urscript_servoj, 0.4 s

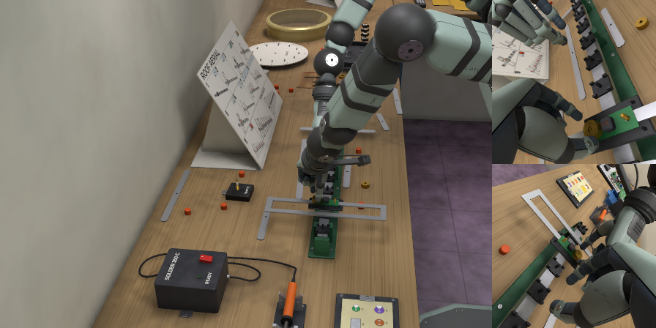R joints 121 3 25 99 -14 -17 -74, 457 19 921, 0 -1 -100, 3 100 -1, 13, tips 12 21 104, 12 58 105, 5 37 62, -9 34 55. L joints 120 21 11 104 -17 -9 -79, 478 137 880, 0 0 -100, -37 93 1, 14, tips 12 -21 104, 13 -58 105, 5 -37 62, -8 -34 55. Torso joints 765. Base. Camera 395 1286 1638, 17 -84 -51, -98 -17 -5
servoj([2.1117, 0.0499, 0.4280, 1.7250, -0.2461, -0.2892, -1.2926]) # right
rq_move(213) # right
set_thumb([0.012, 0.021, 0.104]) # right
set_index([0.012, 0.058, 0.105]) # right
set_middle([0.005, 0.037, 0.062]) # right
set_ring([-0.009, 0.034, 0.055]) # right
servoj([2.0860, 0.3742, 0.1883, 1.8220, -0.2914, -0.1591, -1.3799]) # left
rq_move(212) # left
set_thumb([0.012, -0.021, 0.104]) # left
set_index([0.013, -0.058, 0.105]) # left
set_middle([0.005, -0.037, 0.062]) # left
set_ring([-0.008, -0.034, 0.055]) # left
set_torso([0.765])
set_base([0.000, 0.000, 0.0000])

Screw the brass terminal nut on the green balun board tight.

rq_move(212) # right
set_index([0.012, 0.057, 0.105]) # right
set_ring([-0.009, 0.034, 0.056]) # right
servoj([2.0568, 0.3697, 0.1896, 1.8063, -0.2993, -0.1493, -1.3893]) # left
set_thumb([0.013, -0.021, 0.104]) # left
set_ring([-0.008, -0.034, 0.056]) # left
set_base([0.000, 0.000, 0.0006])
